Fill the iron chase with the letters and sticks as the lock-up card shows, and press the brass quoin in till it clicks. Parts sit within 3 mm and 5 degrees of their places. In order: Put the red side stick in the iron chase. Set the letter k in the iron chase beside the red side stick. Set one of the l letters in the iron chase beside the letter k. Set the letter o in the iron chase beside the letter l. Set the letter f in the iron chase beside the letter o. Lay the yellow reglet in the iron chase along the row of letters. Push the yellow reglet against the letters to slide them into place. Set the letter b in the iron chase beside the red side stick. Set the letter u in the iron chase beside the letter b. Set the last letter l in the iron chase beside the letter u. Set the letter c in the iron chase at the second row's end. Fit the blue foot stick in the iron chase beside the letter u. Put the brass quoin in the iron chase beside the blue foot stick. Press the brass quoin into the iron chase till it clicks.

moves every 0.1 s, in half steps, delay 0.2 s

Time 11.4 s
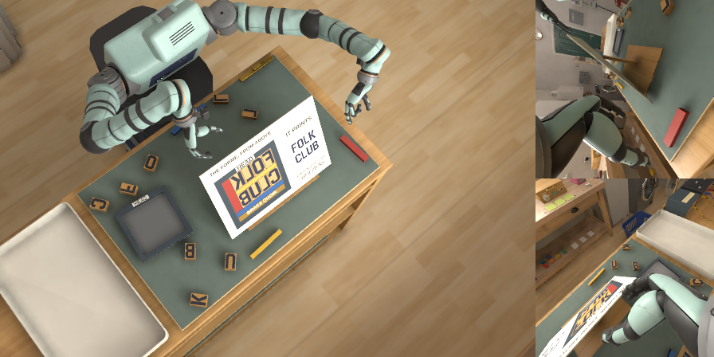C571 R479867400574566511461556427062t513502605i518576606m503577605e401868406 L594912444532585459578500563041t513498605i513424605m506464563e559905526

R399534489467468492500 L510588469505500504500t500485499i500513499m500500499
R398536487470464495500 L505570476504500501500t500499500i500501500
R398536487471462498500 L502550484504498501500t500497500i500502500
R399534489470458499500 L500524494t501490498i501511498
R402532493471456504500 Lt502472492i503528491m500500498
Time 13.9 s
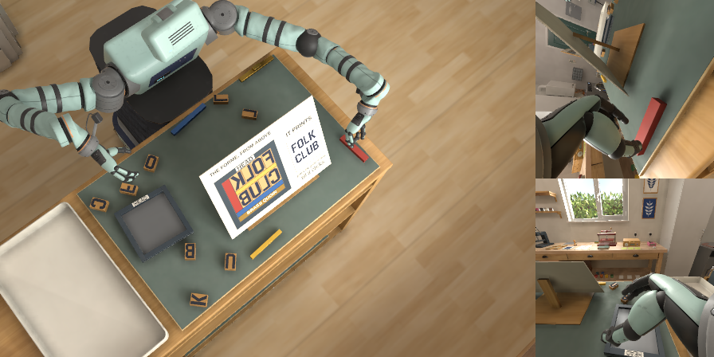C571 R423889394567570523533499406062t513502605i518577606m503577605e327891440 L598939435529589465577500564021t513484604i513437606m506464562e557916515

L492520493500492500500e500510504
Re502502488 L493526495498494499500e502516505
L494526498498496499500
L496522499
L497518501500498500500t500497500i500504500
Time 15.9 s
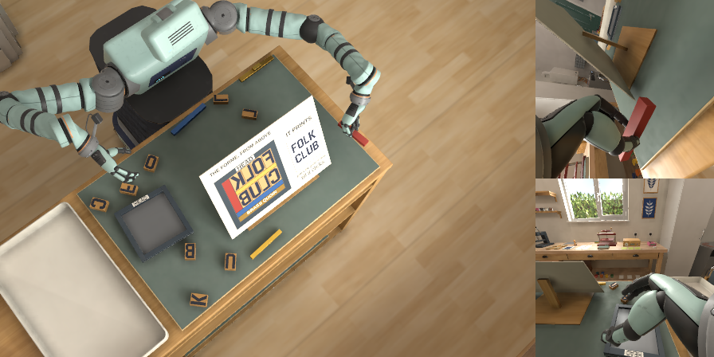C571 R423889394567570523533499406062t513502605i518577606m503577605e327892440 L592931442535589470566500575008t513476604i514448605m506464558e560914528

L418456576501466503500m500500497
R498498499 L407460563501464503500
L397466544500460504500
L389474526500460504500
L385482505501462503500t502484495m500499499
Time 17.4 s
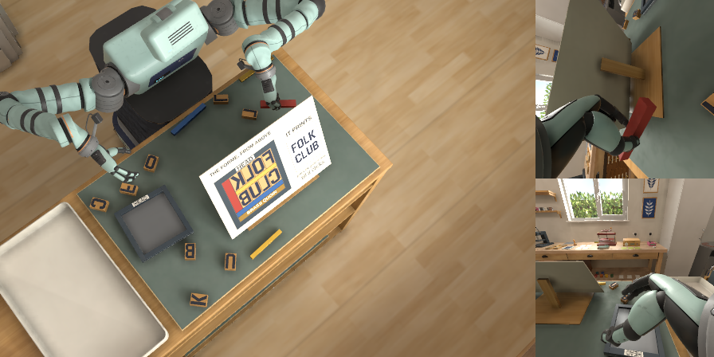C571 R423889394567570523533500406062t513502605i518577606m503577605e327892439 L531916457545589503494500600009t513476604i514448605m506463553e557892534

hold
L499498502
hold
hold
L499498502t503484495
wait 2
B499498501
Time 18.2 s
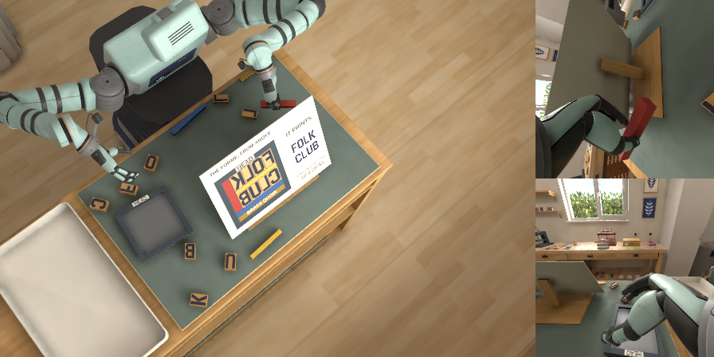C571 R423889394567570523533500406062t513502605i518577606m503577605e327892439 L531916457545589503494500600009t513476604i514448605m506463553e557892534

B498491505
B495482509
B492472514
L490494498 B489463518
B487455522
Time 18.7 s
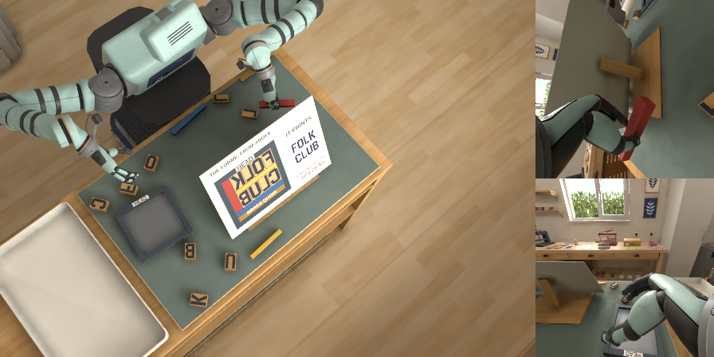C571 R422888393566571524534500406062t513502605i518577606m503577605e325892436 L529917458545589503492500600009t514476604i514448605m506463553e553892535

B486449526
B485444528
B483439530
B483437531
B483436532
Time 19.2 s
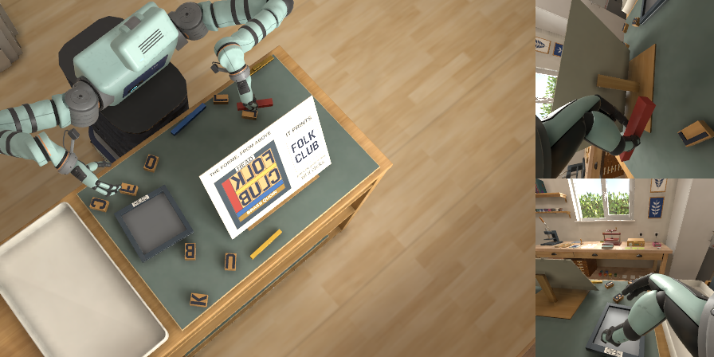C571 R409888383564570530543500410062t513502605i518577606m503577605e309892417 L510917457545589507483500599009t514476604i514448605m506463553e528892536

B483436532
B483438531
B484442529
B486448526
B488454522
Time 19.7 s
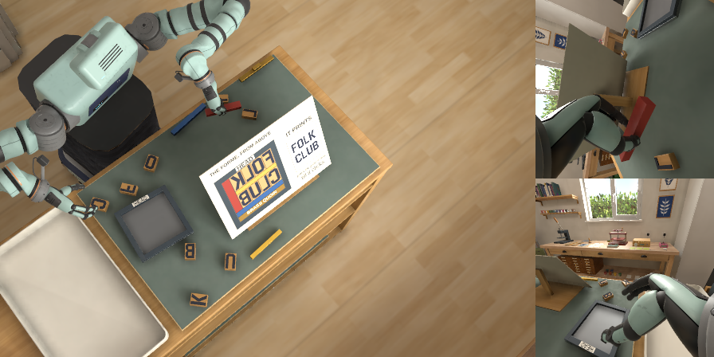C571 R393889366560570538553500415062t513502605i518577606m503577605e290892389 L484916452544589513472500596009t514476604i514448605m506463553e493892533

B489462519
B491470515
B494479510
B497489505
hold
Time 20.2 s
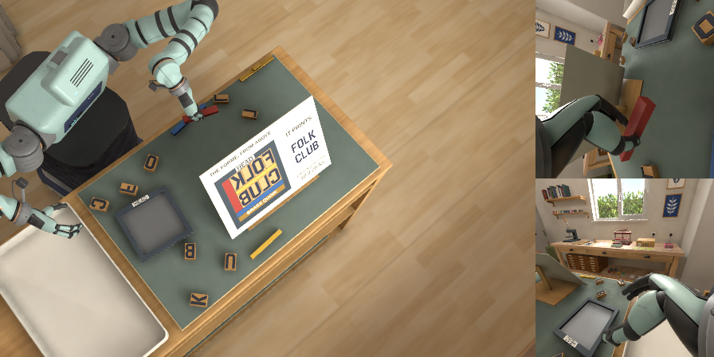C571 R384889354557570543560500420062t513502605i518577606m503577605e280892368 L468916447542589516464500593009t514476604i514448605m506463553e470892529

hold
hold
hold
hold
L484496479500510500500
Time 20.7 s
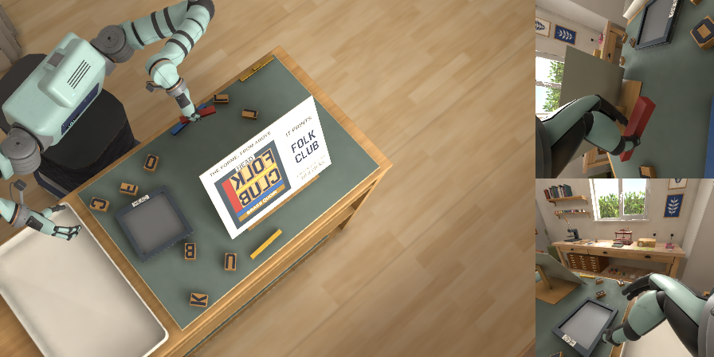C571 R384889354556571543561500421062t513502605i518577606m503577605e279892366 L467917447542589516463500593009t514476604i514448605m506463553e467892528

L472498455500524500500
R501498503 L459500433500536500500
L448502416500544500500
L443504408498546499500
L441506407498548499500
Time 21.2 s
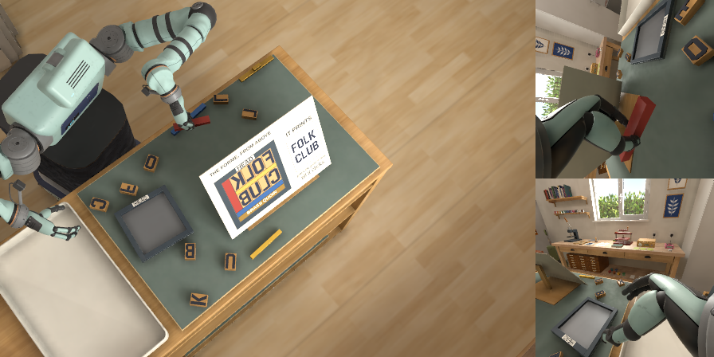C571 R383889353557570543561500421062t513502605i518577606m503577605e279892366 L461917437544589510479500598009t514476604i514448605m506463553e470894520

L443510408498548499500
L446514411497548501500e498558409
L446520411497548501500
L448526412498546499500
L448530412498546499500
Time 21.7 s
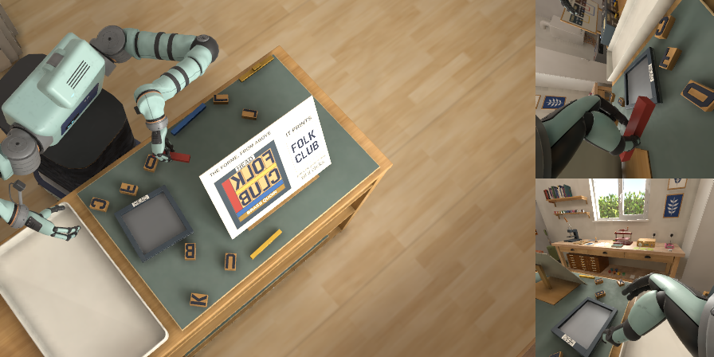C571 R383889353557570543561500421062t513502605i518577606m503577605e279892366 L445920410544589490523499597009t514476604i514448605m506463553e471903494

L448534412497546501500
L449538414497546501500
L450540417496544499500
L455540421496540499500
L459536429498538499500
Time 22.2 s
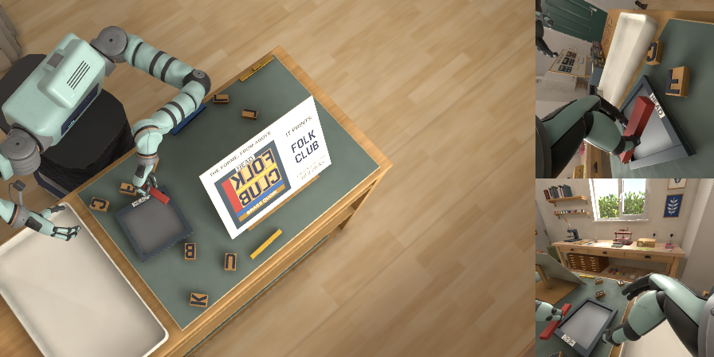C571 R383889353557570543561500421062t513502605i518577606m503577605e279892366 L431929384535589473562499578009t514476604i514448605m506463553e464917472

L466530444497530501500
L476522461497520501500
L487510482498512499500
L497500497498504499500
hold
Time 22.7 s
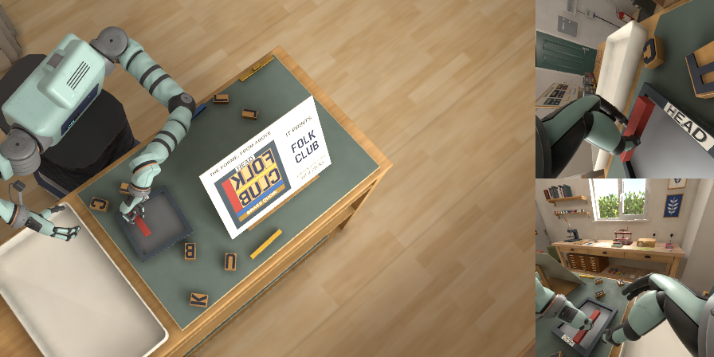C571 R383889353557570543561500421062t513502605i518577606m503577605e279892366 L420939366525589463583500556009t514476604i514448605m506463553e452924457

hold
hold
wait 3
L500494504
hold
hold
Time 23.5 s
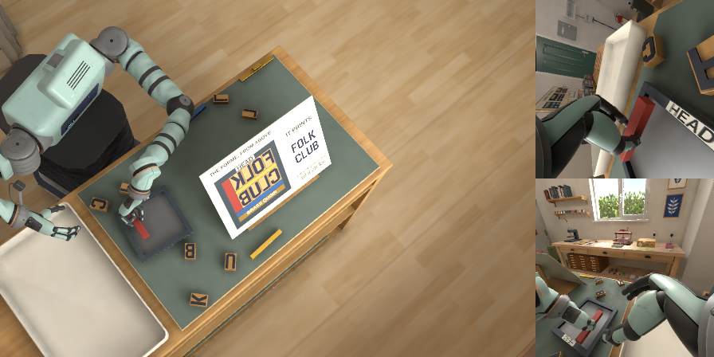C571 R383889353557570543561500421062t513502605i518577606m503577605e279892366 L420939365525589462584500554009t514476604i514448605m506463553e452925457

hold
L496508494500504500500
L494520489500506500500
L497522492
L498516499
L500510504
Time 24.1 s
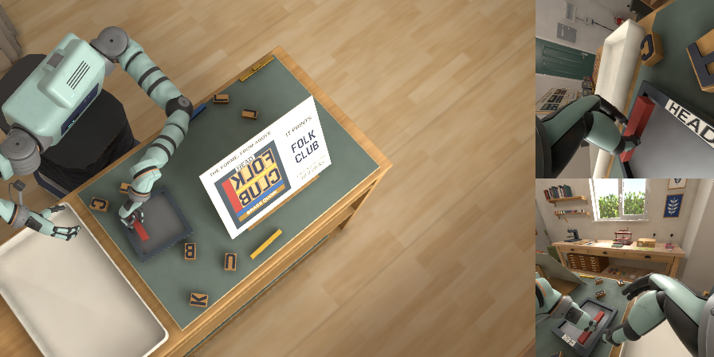C571 R383889353557570543561500421062t513502605i518577606m503577605e279892366 L420942364524589462585500552009t514476604i514448605m506463553e450926456

L500506504t500488497i501512496
L499502504t500496499i500504499
Lt500501500i500499500
Lt500501500
Lt501502500i501498500
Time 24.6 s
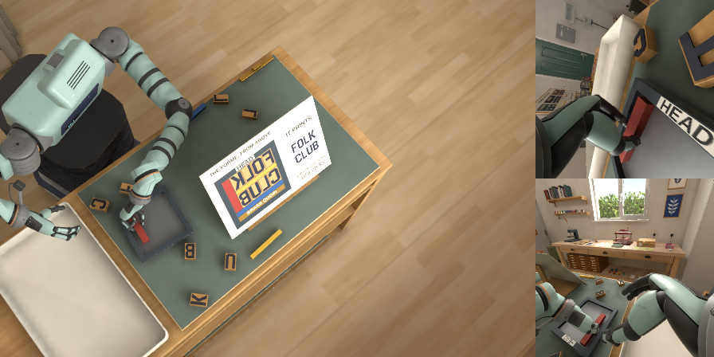C571 R383889353557570543561500421062t513502605i518577606m503577605e279892366 L420945363524589461585500552009t514477604i513447605m506463553e450928456

Lt500502500i500498500
Lt500503500i500497500
Lt500502500
Lt499500500i500497500m500501504
Lm500501506
Li499497500
hold
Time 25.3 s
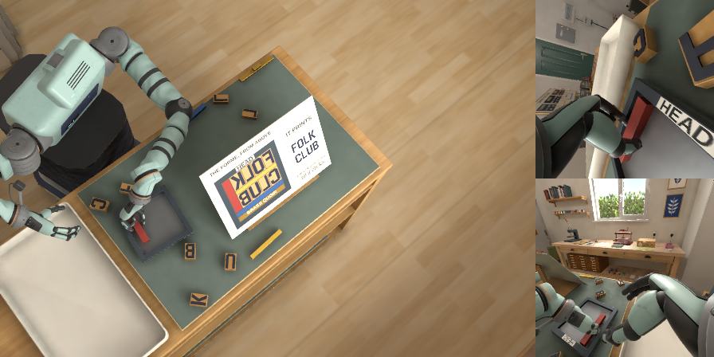C571 R383889353557570543561500421062t513502605i518577606m503577605e279892366 L420945363524589461585500552015t514481604i514443605m506463554e450928456

Li499497500
hold
Li500497500
hold
Rt500499500i499502500m500495499
Rt500495500i498506500m500481493 Li500496501
Rt500491500i496510499m501464475
Rt500489499i496510498m502466462
hold
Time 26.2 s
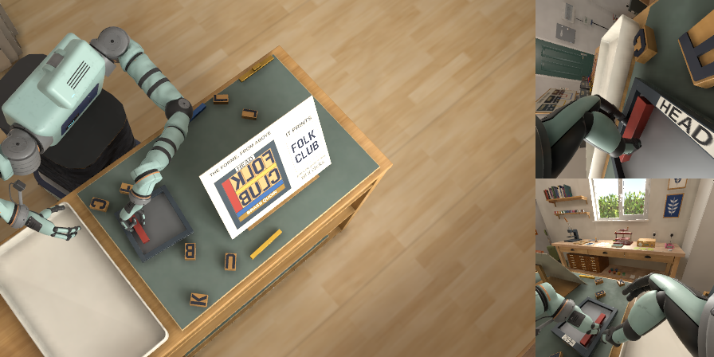C571 R383889353557570543561500421062t512501605i517579606m503570604e279892366 L420945363524589461585500552015t513480604i513442605m506464559e450928456

hold
Rm500498494
Rm500500495 Li499496500
L499494502
L497472501
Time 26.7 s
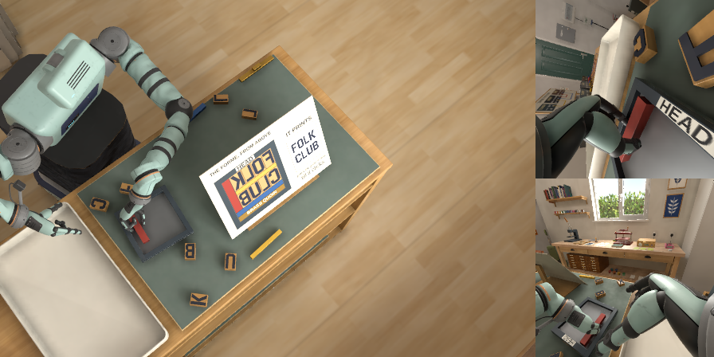C571 R383889353557570543561500421060t512490603i513588604m505536566e279892366 L420945363524589461585500552015t513480604i513442605m506464559e450928456

L500450504502500501500t500503500i500493500m500500501
L511440515507492505500t500509500i500491500m500500502
L525438529512480509500t500514500i501489500m500500503
L545440545518468515500t500515500i500488500
L560442557522458521500i500492500
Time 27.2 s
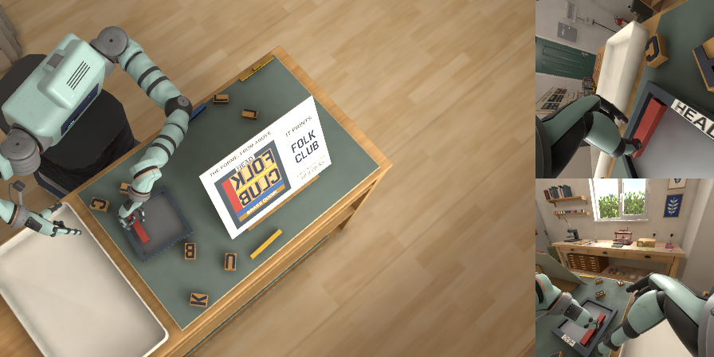C571 R383889353557570543561500421060t512490603i513588604m505537562e279892366 L421937364523590464584500554021t513483604i513435605m506464559e451922456

L566448564523454524500
L568452564524452526500m499500501
L568458564521452529500
L568464564516452530500
L569472565514454531500
